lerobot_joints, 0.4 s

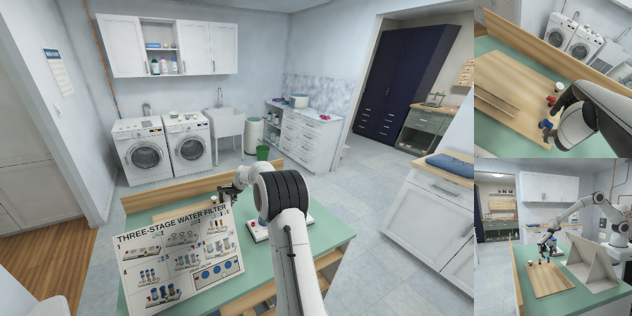R joints 3 39 85 20 38 -45, 754 57 926, -17 14 -98, 96 24 -13, 18, tips 22 39 177, 22 95 178, 9 62 105, -14 57 94, -31 55 85. Torso joints 550. Base. Camera 32 138 1644, 86 -18 -48, -20 -98 0
{"j1.pos": 2.9, "j2.pos": 38.5, "j3.pos": 85.5, "j4.pos": 20.5, "j5.pos": 38.4, "j6.pos": -45.0, "grip.pos": 13, "thumb_x.pos": 21.6, "thumb_y.pos": 38.5, "thumb_z.pos": 176.6, "index_x.pos": 22.0, "index_y.pos": 94.6, "index_z.pos": 178.2, "middle_x.pos": 8.9, "middle_y.pos": 61.6, "middle_z.pos": 105.4, "ring_x.pos": -13.7, "ring_y.pos": 57.2, "ring_z.pos": 93.9, "little_x.pos": -30.6, "little_y.pos": 55.4, "little_z.pos": 84.7, "t1.pos": 550.2, "forward.pos": 0.0, "left.pos": 0.0, "turn_left.pos": 0.0}

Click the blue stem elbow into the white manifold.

{"j1.pos": 2.9, "j2.pos": 39.7, "j3.pos": 85.7, "j4.pos": 21.8, "j5.pos": 37.1, "j6.pos": -45.9, "grip.pos": 10, "thumb_x.pos": 21.5, "thumb_y.pos": 40.9, "thumb_z.pos": 176.6, "index_x.pos": 21.2, "index_y.pos": 90.7, "index_z.pos": 178.2, "middle_x.pos": 8.9, "middle_y.pos": 62.6, "middle_z.pos": 105.4, "ring_x.pos": -14.7, "ring_y.pos": 57.2, "ring_z.pos": 93.8, "little_x.pos": -29.6, "little_y.pos": 55.4, "little_z.pos": 84.7, "t1.pos": 550.2, "forward.pos": 0.0, "left.pos": -0.1, "turn_left.pos": 0.0}
